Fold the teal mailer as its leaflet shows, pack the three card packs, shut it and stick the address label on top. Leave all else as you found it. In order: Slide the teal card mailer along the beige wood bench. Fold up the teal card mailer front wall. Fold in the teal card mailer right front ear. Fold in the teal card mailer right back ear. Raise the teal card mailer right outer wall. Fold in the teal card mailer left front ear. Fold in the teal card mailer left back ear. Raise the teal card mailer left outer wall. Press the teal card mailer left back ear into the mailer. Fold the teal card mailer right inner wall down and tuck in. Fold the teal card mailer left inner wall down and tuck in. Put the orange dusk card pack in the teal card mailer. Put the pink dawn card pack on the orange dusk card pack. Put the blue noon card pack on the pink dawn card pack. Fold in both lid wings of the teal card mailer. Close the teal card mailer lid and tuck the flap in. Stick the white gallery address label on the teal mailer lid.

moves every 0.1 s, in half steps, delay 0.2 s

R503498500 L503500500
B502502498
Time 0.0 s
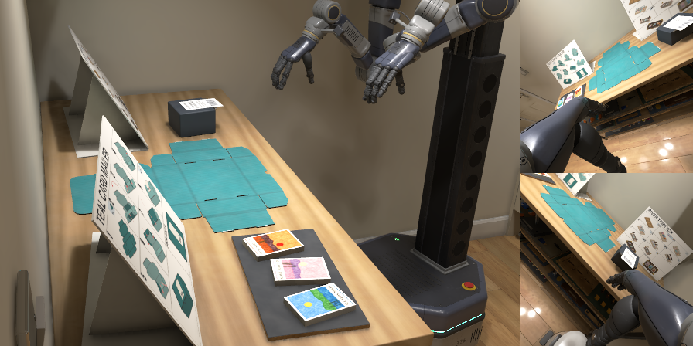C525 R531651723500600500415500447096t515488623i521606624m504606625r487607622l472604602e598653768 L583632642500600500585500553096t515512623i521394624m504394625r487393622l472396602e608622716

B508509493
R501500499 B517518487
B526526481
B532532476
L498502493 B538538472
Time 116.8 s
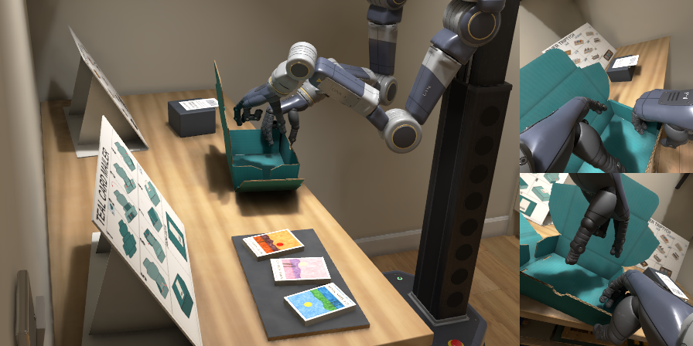C525 R514669647480595477403478492033t512508623i521557626m503555627r490541562l479539558e595654720 L504651632505598519590504457096t515512623i524396625m506394626r490460566l478461559e587645610

L487502526489530506500t500496500i500503500m500505500
L489500525489532506500t500495500i500503500
L489500525491532508500t500495500i500503500m500505500
L487502523491530508500t500495500i500503500m500505500
L487502523489530506500t500495500i500503500m500505500
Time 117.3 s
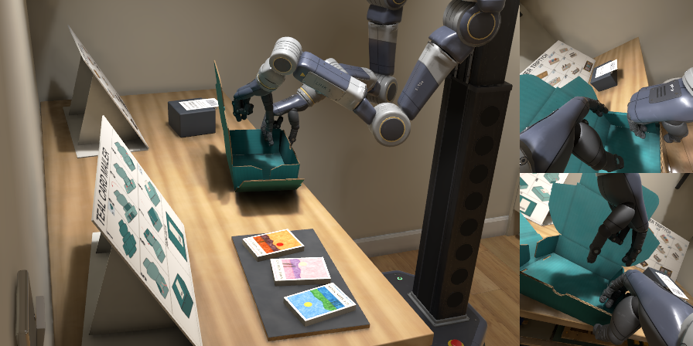C525 R514669647480595477403478492033t512508623i521557626m503555627r490541562l479539558e595654720 L500652639503600506571502429082t515500624i523403626m506402625r490460566l478461559e580640610

L489502525489532506500t500495500i500503500m500505500
L491508525491532508500t500496500i500503500m500505500
L493514523491530508500t500496500i500503500m500505500
L494518519491530508500t500496500i500503500m500505500
L495522517492530509500t500496500i500503500m500505500
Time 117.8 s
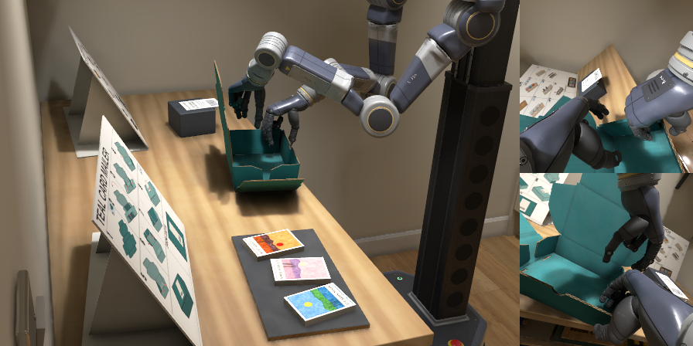C525 R514669647480595477403478492033t512508623i521557626m503555627r490541562l479539558e595654720 L497652645498600497549498413070t515493624i523408626m506409625r490460566l478461559e573636610

L498536517493526507500t500496500i500503500m500505500
L498550514495520506500t500496500i500503500m500505500
L499560507497510503500i500503500m500505500
L500558503t500497500i500503500m500505500
L501536501t500497500i500503500m500505500
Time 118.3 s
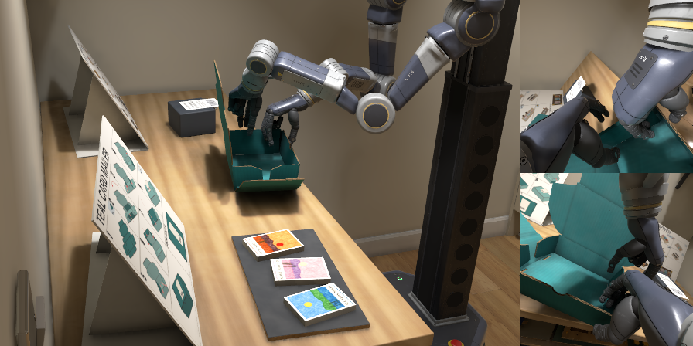C525 R514669647480595477403478492033t512508623i521557626m503555627r490541562l479539558e595654720 L495662650488599490522493403057t515487624i523413626m506417625r490460566l478461559e572635611

Lt500497500i500503500m500505500
Lt500497500i500504500m500505500
Lt500497500i500504500m500505500
L500500500t500496500i500504500m500505500
Li500505500m500505500
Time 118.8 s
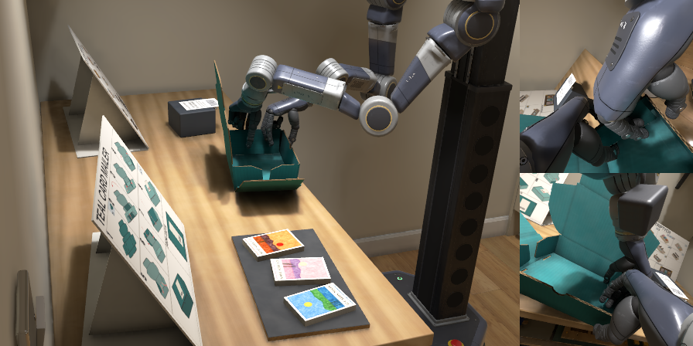C525 R514669647480595477403478492033t512508623i521557626m503555627r490541562l479539558e595654720 L495670651488599490521493403046t515482624i523418626m506425625r490460566l478461559e574636612

L500500503t500496500i500505500m500505500
Lt500496500i500506500m500505500
L500500503t500496500i500506500m500505500
Lt500496500i500506500m500506500
L500498503t500496500i500507500m500506500
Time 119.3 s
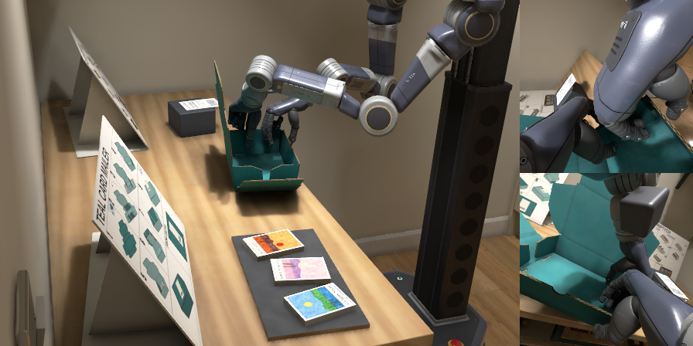C525 R514669647480595477403478492033t512508623i521557626m503555627r490541562l479539558e595654720 L494670651488599490521493403034t515478624i523425626m506433626r490460566l478461559e574636612

Lt500496500i500507500m500506500
L501500501t500495500i500507500m500506500
L501500501t500495500i500507499m500501499
L501500501t500495500i500507500
L500500503t500501500i500506500
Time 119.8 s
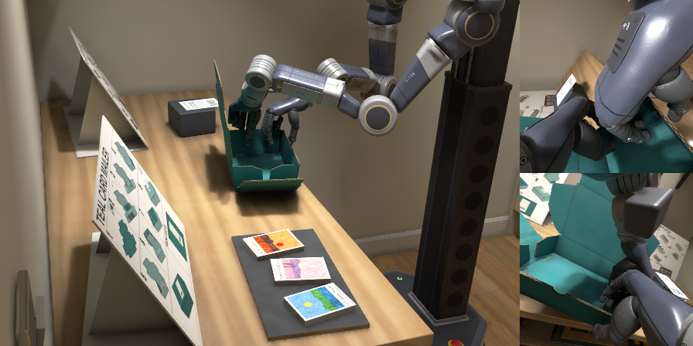C525 R514669647480595477403478492033t512508623i521557626m503555627r490541562l479539558e595654720 L494670652488599490521493403020t515472625i523435626m506440626r490460566l478461559e574636612

Li500505500
Lt500492498i500503499m500503499
Lt502478494i499507497m500508497r500499498l501500499
Lt503467487i497513494m499513494r500500497l501500497
Lt504468486i497515493m499514493r500500497
